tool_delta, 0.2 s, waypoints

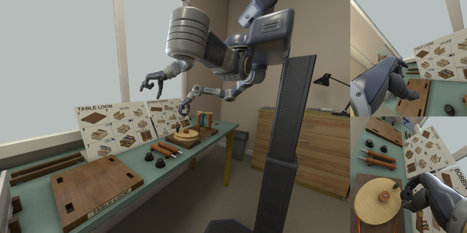R 80 212 1074, 0 100 -1, -94 0 -33, 32, tips 15 22 124, 24 69 125, 7 70 125, -10 43 56, -22 42 51. L -135 25 690, -38 91 15, 91 40 -10, 57, tips 15 2 124, 15 -96 125, 6 -44 74, -10 -40 66, -22 -39 60. Base. Camera 438, 0 21 98, 100 0 0

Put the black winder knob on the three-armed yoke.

R500501500500498500486t501515497i499493498m500494498r500499501l501500500 L499499501499501500501t500500501i500500500m500500499r500500500l500500500 B477466482
